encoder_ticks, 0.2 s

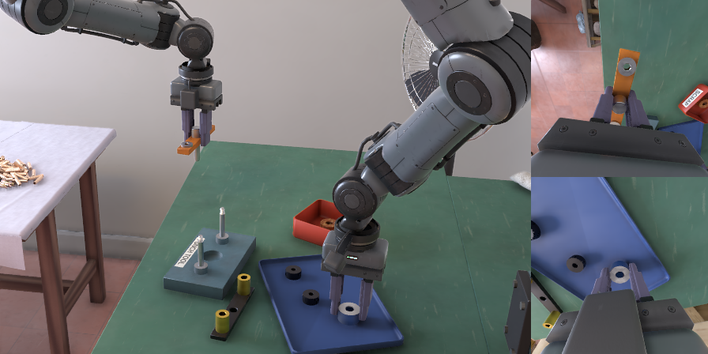R joints -9 47 -44 88 -33 -41 80, 208 -320 27, 0 0 -100, 1 -100 0, 35. L joints 32 0 -28 48 -49 -71 -109, 524 72 146, 0 0 -100, 0 -100 0, 25. Torso joints 699. Base. Camera -756 -457 702, 87 26 -42, 30 -95 3
1950,2578,1547,3052,1668,1579,2961,35,2416,2045,1733,2594,1493,1239,812,25,699,0,0,2048

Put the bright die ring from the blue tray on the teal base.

1942,2592,1560,3087,1646,1565,2984,23,2417,2045,1734,2594,1492,1237,813,15,699,0,0,2048
